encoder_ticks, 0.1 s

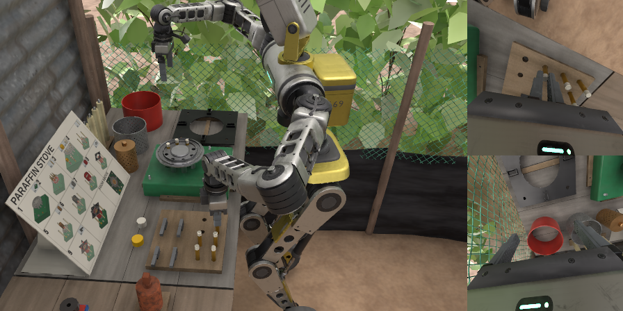R joints 106 69 -97 100 -83 97 -138, 423 -363 236, 0 0 -100, 19 98 0, 110. L joints 96 66 -123 133 -108 68 -111, 297 247 55, 0 0 -100, 0 100 0, 10. Torso joints 396. Base. Camera 363 1114 947, -10 -79 -60, -99 13 0
3259,2839,944,3191,1107,3153,478,110,3135,2805,648,3558,817,2823,783,10,396,0,0,2048

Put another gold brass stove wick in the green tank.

3260,2839,944,3191,1107,3153,478,110,3162,2817,666,3575,851,2852,775,7,396,0,0,2048
